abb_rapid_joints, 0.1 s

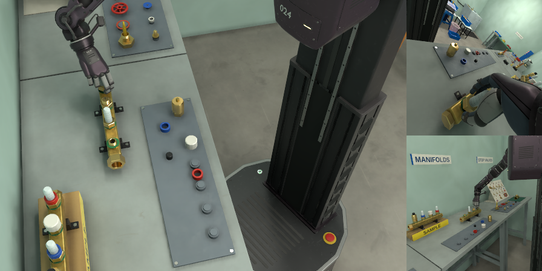R joints 50 58 -90 42 -39 69 54, 397 -411 85, 0 0 -100, 6 100 0, 38, tips 13 14 104, 20 64 105, 5 65 106, -8 34 55, -18 33 50. Torso joints 850. Base. Camera 786 499 1123, -38 -46 -80, -77 63 0
MoveAbsJ [50.3,57.6,-90.3,41.7,-38.7,69.1,53.6], vmax, fine, tool0;
g_MoveTo 37.5;
Set_thumb [12.8,14.3,104.2];
Set_index [20.1,64.2,105.5];
Set_middle [5.3,64.6,105.6];
Set_ring [-8.2,34.3,55.4];
Set_little [-17.5,33.2,49.8];
Set_torso [850.5];
Set_base [0.0,0.0,0.0];

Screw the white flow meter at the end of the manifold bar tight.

MoveAbsJ [50.3,57.7,-90.3,42.0,-38.6,68.8,54.0], vmax, fine, tool0;
g_MoveTo 35.1;
Set_thumb [12.9,16.7,104.2];
Set_index [20.1,61.7,105.5];
Set_middle [5.3,61.5,105.6];
Set_ring [-8.2,34.0,55.0];
Set_little [-17.4,33.3,50.5];
